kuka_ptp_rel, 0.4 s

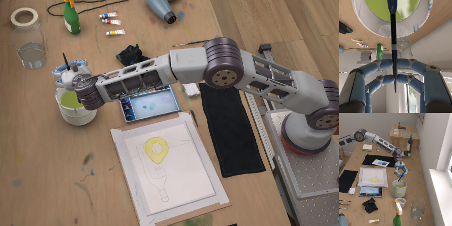R joints 7 54 61 -67 57 11, 1092 -290 222, 27 -81 -52, 95 31 0, 6, tips 18 -12 130, 18 10 130, -18 9 130, -18 -10 129. Torso joints 334. Camera 1007 656 1355, -16 -53 -83, -98 20 6

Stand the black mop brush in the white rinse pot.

PTP_REL {A1 -0.16, A2 3.22, A3 3.05, A4 -7.43, A5 -1.21, A6 9.69}
GRIP(0.0)
